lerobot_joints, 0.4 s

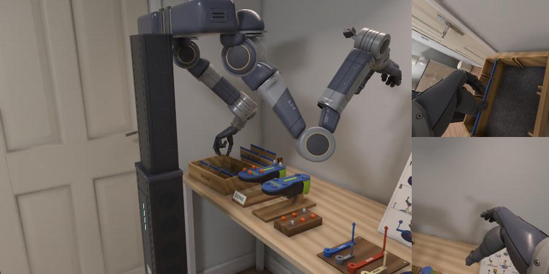R joints 50 44 -23 106 58 -90 18, 521 -266 514, 23 54 -81, 97 -7 23, 96, tips 15 -12 123, 21 106 124, 4 106 125, -13 107 122, -28 104 102. L joints -16 46 86 61 -85 -93 101, 339 397 137, -14 -18 -97, 87 -49 -4, 22, tips 15 -28 124, 24 -65 126, 6 -65 125, -10 -40 66, -21 -39 60. Torso joints 764. Base. Camera -432 -1042 664, 41 87 -26, 90 -44 -4
{"right_j1.pos": 49.6, "right_j2.pos": 43.7, "right_j3.pos": -22.9, "right_j4.pos": 106.0, "right_j5.pos": 58.3, "right_j6.pos": -90.3, "right_j7.pos": 18.1, "right_grip.pos": 100, "right_thumb_x.pos": 14.9, "right_thumb_y.pos": -12.0, "right_thumb_z.pos": 123.1, "right_index_x.pos": 21.1, "right_index_y.pos": 105.6, "right_index_z.pos": 124.2, "right_middle_x.pos": 3.9, "right_middle_y.pos": 106.3, "right_middle_z.pos": 125.3, "right_ring_x.pos": -12.6, "right_ring_y.pos": 106.7, "right_ring_z.pos": 121.6, "right_little_x.pos": -28.1, "right_little_y.pos": 104.4, "right_little_z.pos": 102.2, "left_j1.pos": -15.6, "left_j2.pos": 46.3, "left_j3.pos": 86.5, "left_j4.pos": 60.7, "left_j5.pos": -85.0, "left_j6.pos": -92.8, "left_j7.pos": 100.9, "left_grip.pos": 23, "left_thumb_x.pos": 14.7, "left_thumb_y.pos": -28.0, "left_thumb_z.pos": 124.5, "left_index_x.pos": 23.6, "left_index_y.pos": -65.1, "left_index_z.pos": 125.5, "left_middle_x.pos": 6.3, "left_middle_y.pos": -65.1, "left_middle_z.pos": 125.3, "left_ring_x.pos": -9.7, "left_ring_y.pos": -40.5, "left_ring_z.pos": 66.0, "left_little_x.pos": -21.1, "left_little_y.pos": -38.7, "left_little_z.pos": 59.9, "t1.pos": 764.1, "forward.pos": 0.0, "left.pos": 0.0, "turn_left.pos": 0.0}

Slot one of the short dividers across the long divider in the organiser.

{"right_j1.pos": 49.6, "right_j2.pos": 43.9, "right_j3.pos": -22.9, "right_j4.pos": 106.0, "right_j5.pos": 58.4, "right_j6.pos": -90.4, "right_j7.pos": 18.2, "right_grip.pos": 100, "right_thumb_x.pos": 14.9, "right_thumb_y.pos": -12.0, "right_thumb_z.pos": 123.1, "right_index_x.pos": 21.1, "right_index_y.pos": 105.6, "right_index_z.pos": 124.3, "right_middle_x.pos": 3.9, "right_middle_y.pos": 106.3, "right_middle_z.pos": 125.3, "right_ring_x.pos": -12.6, "right_ring_y.pos": 106.7, "right_ring_z.pos": 121.6, "right_little_x.pos": -28.2, "right_little_y.pos": 104.3, "right_little_z.pos": 102.2, "left_j1.pos": -29.7, "left_j2.pos": 41.1, "left_j3.pos": 84.0, "left_j4.pos": 69.7, "left_j5.pos": -81.5, "left_j6.pos": -80.4, "left_j7.pos": 85.2, "left_grip.pos": 23, "left_thumb_x.pos": 14.8, "left_thumb_y.pos": -27.9, "left_thumb_z.pos": 124.5, "left_index_x.pos": 23.3, "left_index_y.pos": -65.1, "left_index_z.pos": 125.5, "left_middle_x.pos": 6.5, "left_middle_y.pos": -65.2, "left_middle_z.pos": 125.3, "left_ring_x.pos": -9.7, "left_ring_y.pos": -40.3, "left_ring_z.pos": 65.2, "left_little_x.pos": -21.3, "left_little_y.pos": -39.1, "left_little_z.pos": 59.6, "t1.pos": 763.0, "forward.pos": 0.0, "left.pos": 0.0, "turn_left.pos": 0.0}
